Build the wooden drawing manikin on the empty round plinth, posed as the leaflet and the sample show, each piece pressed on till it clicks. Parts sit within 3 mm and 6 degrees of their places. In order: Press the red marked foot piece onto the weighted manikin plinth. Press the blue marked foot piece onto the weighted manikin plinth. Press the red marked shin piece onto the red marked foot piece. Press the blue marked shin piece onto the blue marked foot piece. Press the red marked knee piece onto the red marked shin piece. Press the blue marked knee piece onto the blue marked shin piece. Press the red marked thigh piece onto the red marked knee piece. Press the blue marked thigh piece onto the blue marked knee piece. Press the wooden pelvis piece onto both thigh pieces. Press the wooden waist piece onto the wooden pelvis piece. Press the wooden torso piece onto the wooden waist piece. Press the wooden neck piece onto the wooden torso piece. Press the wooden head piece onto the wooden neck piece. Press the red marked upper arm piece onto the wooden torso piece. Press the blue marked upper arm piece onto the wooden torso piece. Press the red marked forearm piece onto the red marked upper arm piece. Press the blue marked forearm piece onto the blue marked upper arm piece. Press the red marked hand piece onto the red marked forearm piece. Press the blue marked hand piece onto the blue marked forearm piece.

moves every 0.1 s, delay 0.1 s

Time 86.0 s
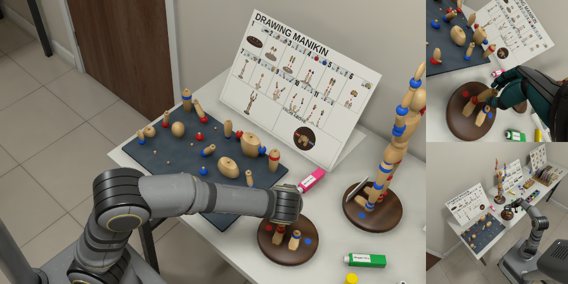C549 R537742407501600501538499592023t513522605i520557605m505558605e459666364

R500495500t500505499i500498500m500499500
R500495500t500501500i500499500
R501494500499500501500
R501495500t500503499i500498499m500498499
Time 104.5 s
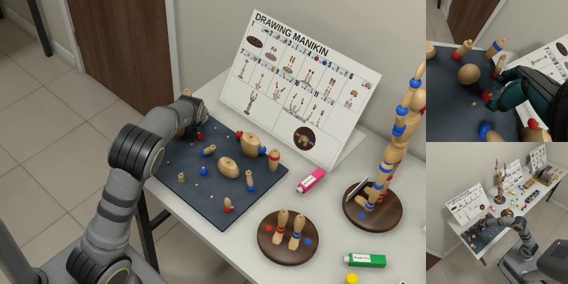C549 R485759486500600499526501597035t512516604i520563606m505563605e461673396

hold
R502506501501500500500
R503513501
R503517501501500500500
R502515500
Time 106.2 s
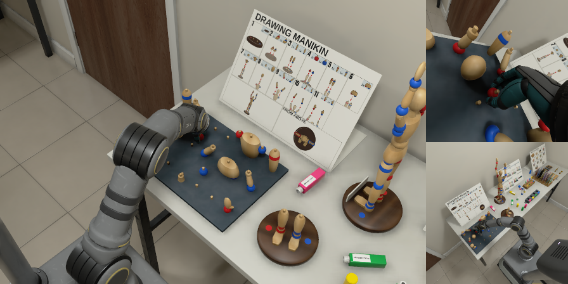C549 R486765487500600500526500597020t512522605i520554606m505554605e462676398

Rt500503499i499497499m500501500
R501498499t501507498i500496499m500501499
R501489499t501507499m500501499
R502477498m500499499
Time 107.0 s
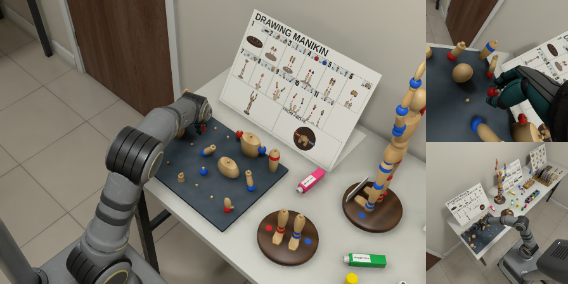C549 R490748480500600500527499596018t512524605i520553605m505554605e460670389

R530471455500502500500
R533479451500502501500
R534484448499503501500
R535487447
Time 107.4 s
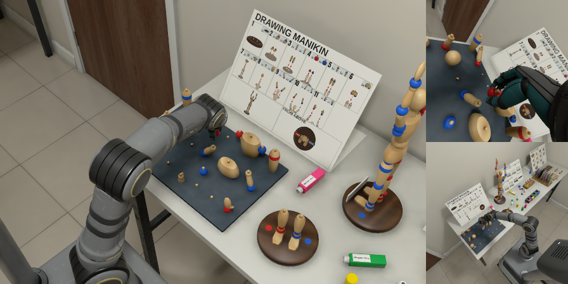C549 R502740462500600501530499595018t512524605i520553605m505554605e455665377

R535488447500503500500
R535488448
R535487448500503500500
R535487448
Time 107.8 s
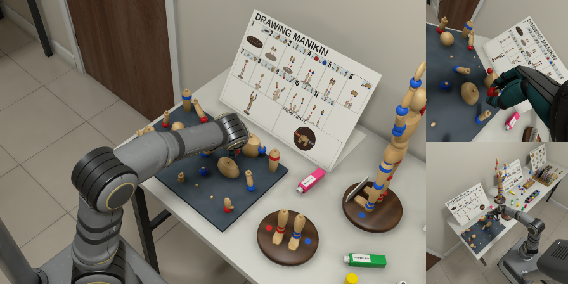C549 R513736445500600501533499595018t512524605i520553605m505554605e450663372

R535488448499503500500
R534488448
R534489448499503500500
R534490448
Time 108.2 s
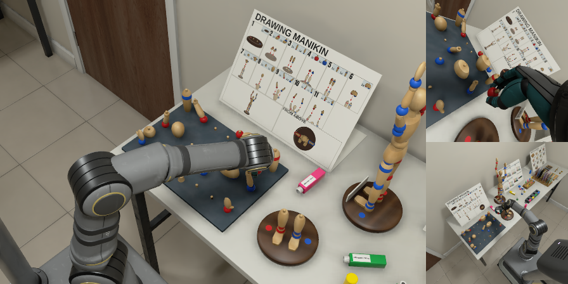C549 R525731426500600501536499593018t512524605i520553605m505554605e450663369

R534496449500502500500
R531503453
R522512467500501500500
R513517481499501500500
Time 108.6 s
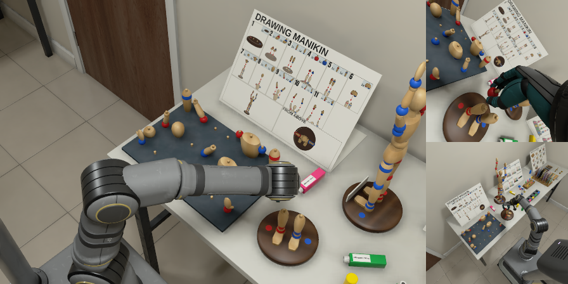C549 R536732409500600501537499593018t512524605i520553605m505554605e455664366

R506514493
R502507498
hold
hold
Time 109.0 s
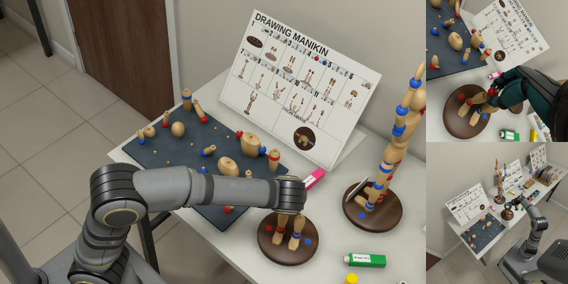C549 R537735407500600500538500593018t512524605i520553605m505554605e457665366

hold
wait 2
R499502500501500500500
R499505499502500499500
R499506499
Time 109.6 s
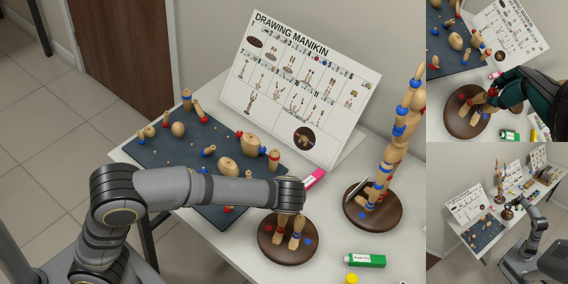C549 R537736407501600501538499593018t512524605i520553605m505554605e457665366

R500506499501500499500
R500506500
R500506500
R500504501
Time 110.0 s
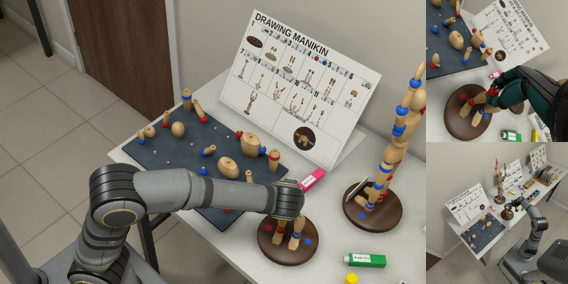C549 R537738407502600502538497593017t513524605i520553605m505554605e457665365

hold
hold
hold
Rt501502500i500498500
R501501500t500501500i500499500
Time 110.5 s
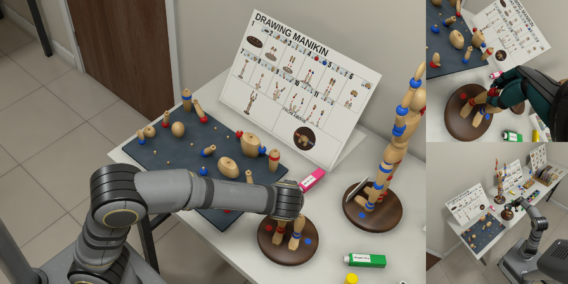C549 R537739407502600502538498593018t513523605i520553606m505554605e457665365

Rt500499500i500501500m500501500
Rt500499500i500502500m500502500
R500499500t500498500i500503500m500503500
R500498500t500497500m500503500
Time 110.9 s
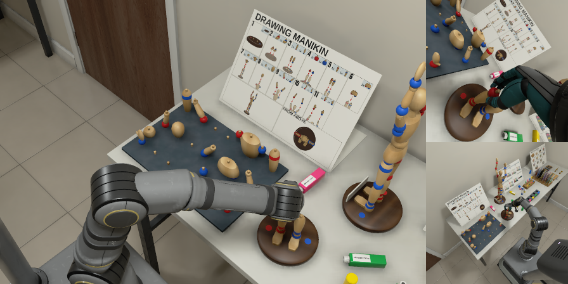C549 R537739407502600502538498593021t512522605i520555606m505556605e458665365

R500496500t500498500i500503500m500501500
R501495500
R501495500m500500501
R501494501
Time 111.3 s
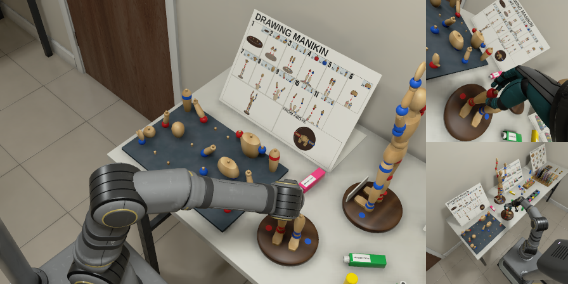C549 R537737407502600502538497593025t512520605i520558606m505558605e457665366

R501495501t500506500i500494500m500496500
Rm500494500
R500500500t500506500i500493500m500494500
R500502500t500506500i500493500m500494500
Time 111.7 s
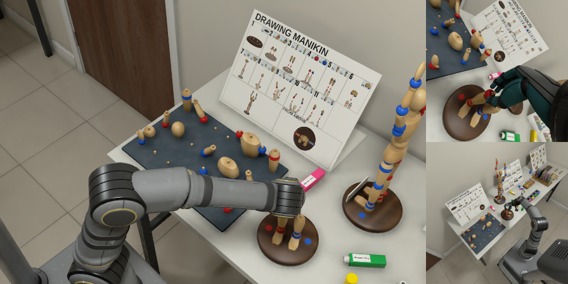C549 R537736407502600502538498593014t512526605i520551606m505552606e457665366

Rt500501500i500493500m500494500
R501503500t500503499i500497499m500498499
R501505500t501509497i499496498m500496498
R501507500t501511497i499498498m500497498
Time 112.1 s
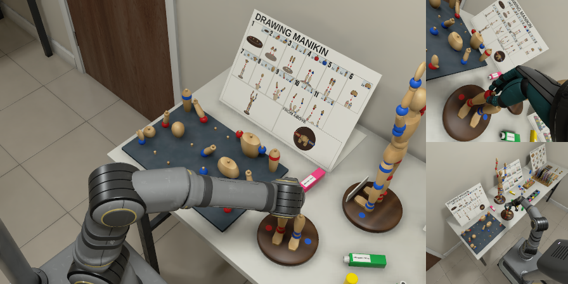C549 R537737407502600502538497593012t512525605i521548606m505551606e457665366

R500508500
R500510500t502509498
R500512500
R500514500
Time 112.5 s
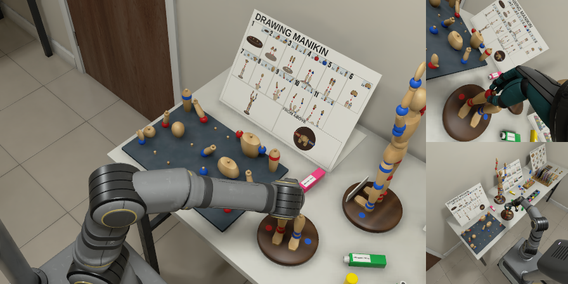C549 R537737407503600502538497592012t512526605i521549605m505552605e457665366

R501500500
R501500500500500501500
hold
hold
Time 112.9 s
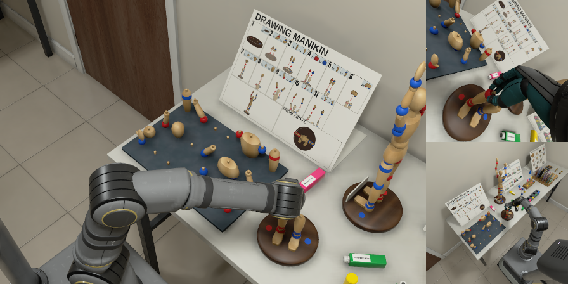C549 R537737407502600503538497592012t512526605i521549605m506552606e457665366

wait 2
R500501501t500505499i499498500m500497499
Rt500501500i500499500m500499500
Rt500499500i500501500m500501500
Rt500499500i500502500m500502500
Rt500498500i500503500m500503500
Rt501497500i500503500m500504500
Rt501493500i500508500m500508500
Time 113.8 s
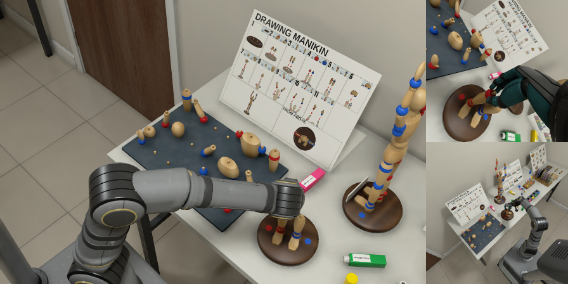C549 R537737407502600503538497592017t512523605i521552606m506554606e457665366

Rt501492499i500509500
Rt500495500
Rt500499500
Rt500501500i499501500
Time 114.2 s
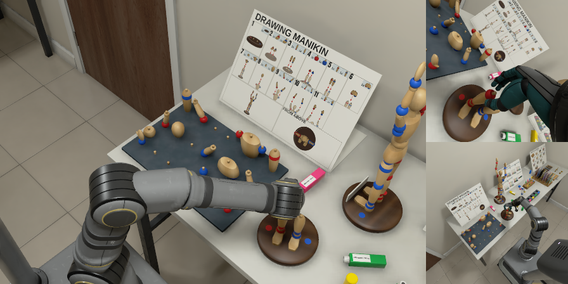C549 R537737408502600503538497592032t512516605i521561606m506561606e457665366

hold
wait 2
R498496502500499500500t500499500i500501500m500501500
R494489506500497500500
R485486515500493500500
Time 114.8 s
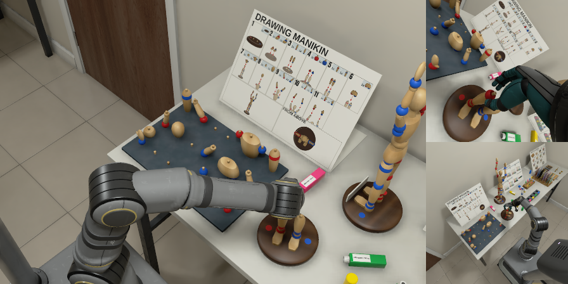C549 R536736408502600503537497593032t513517605i520562606m506562606e456665366

R472491527499488500500t500499500
R462501537499483501500
R458509542499480501500
R458515543499478501500
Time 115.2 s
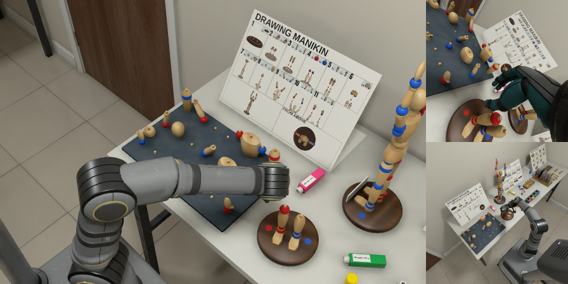C549 R524735420501600502519498598033t512516605i520562606m506562606e452664368

R459517542500477500500
R460517541500477500500
R460517540500478501500
R460517540499478501500
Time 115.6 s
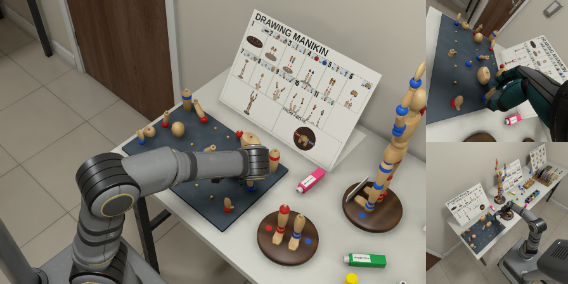C549 R509741435501600501490499599033t512516605i520562606m506562606e454664371

R459519541499478501500
R460522541499478500500
R462527539500480500500
R469530532500484500500
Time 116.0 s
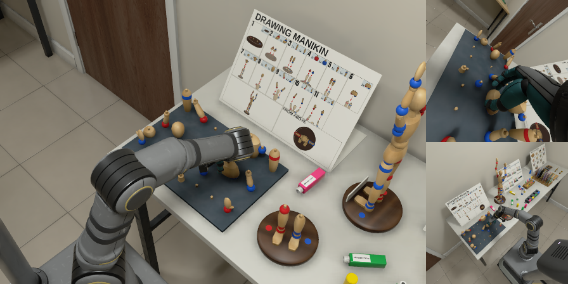C549 R494749450500600500463500593033t512516605i520562606m506562606e461667375

R479529520500489501500
R489523510500494501500
R496513503501497500500
hold
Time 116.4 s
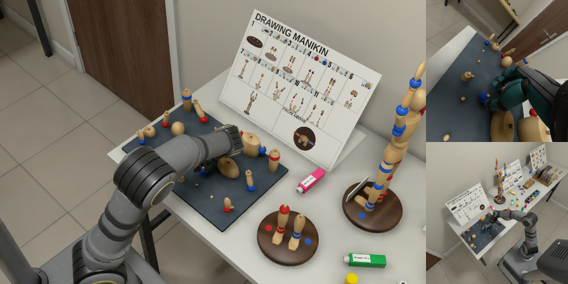C549 R488758456499600500454500589033t512516605i520562606m506562606e467670378

hold
hold
R502507499
R502514499
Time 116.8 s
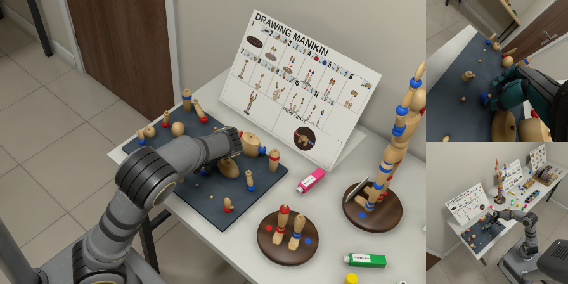C549 R489760456500600500453500588033t512516605i520562606m506562606e468670378

R502518499
R501516500
R501511500
hold
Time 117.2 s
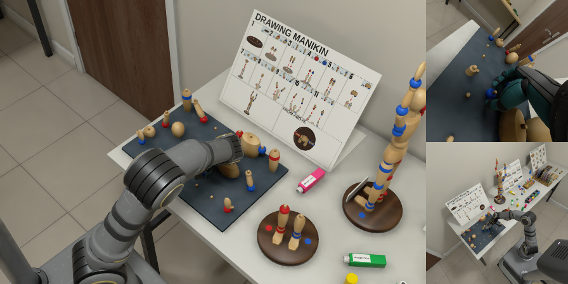C549 R489765456500600500454500589033t512516605i520562606m506562606e471673379

R500501499
Rt500504500i500496500m500496500
Rt500506500i500494500m500494500
Rt500506500i500494500m500494500
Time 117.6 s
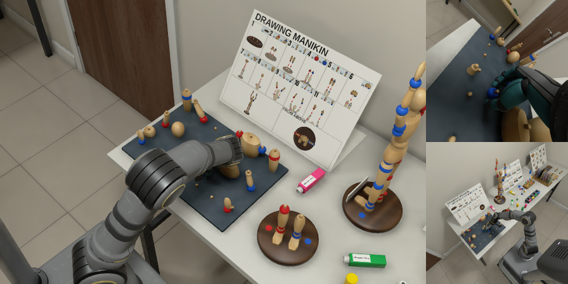C549 R489765455500600500454500589028t513519605i520559606m506559606e471673379

Rt500505500i500494500m500494500
Rt500505500i500494500m500494500
Rt500505500i500494500m500494500
Rt500502499i500498499m500498499
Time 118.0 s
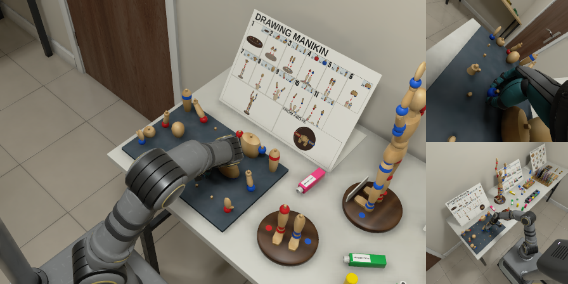C549 R489765455500600500454500589018t513523605i520553606m506553606e471673379

Rt500505498i500498499m500497498
R501498500
R501490500499501500500
R503479498499502500500m499498499
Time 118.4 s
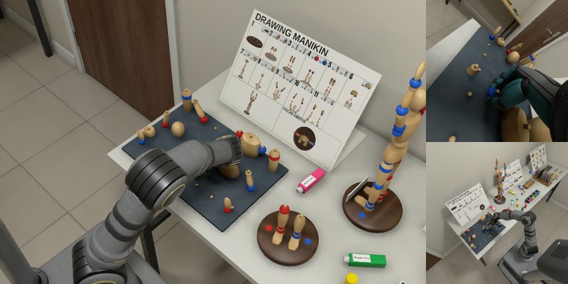C549 R489764455500600500454500589018t513523604i520553605m506553605e471672379

R509467492500505500500
R518460484500509500500
R528461476500513500500
R535466469500515500500
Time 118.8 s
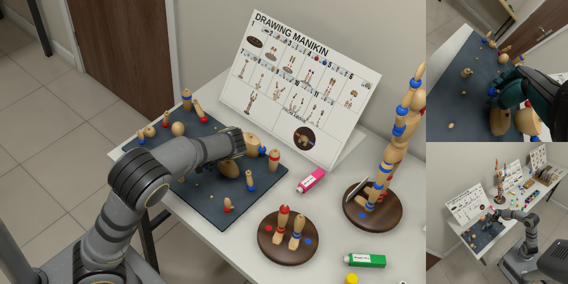C549 R494751451500600500463500593018t513523604i520553606m505553605e462667375

R540472465500517500500
R542476463500518500500
R542479463500519500500
R542480462500519500500
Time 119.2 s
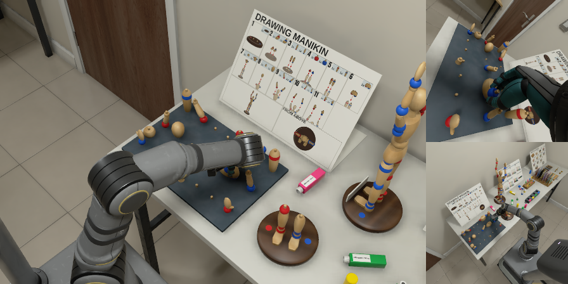C549 R511741436500600500487500599018t513523604i520553606m505553605e457665371

R542479462500519500500
R543479462499519500500
R543479462499519500500
R543480462499519500500
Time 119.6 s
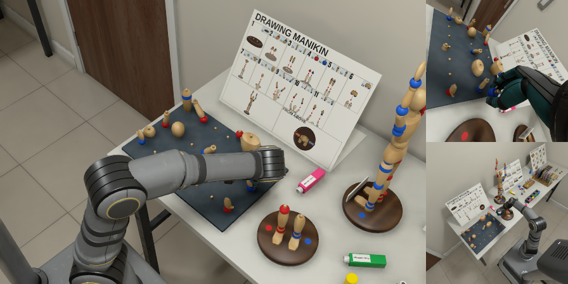C549 R524734423500600500509500600018t513523604i520553606m505553605e456665369

R543482462500518500500
R543486462500517500500
R541496464500515500500
R537506468500513500500
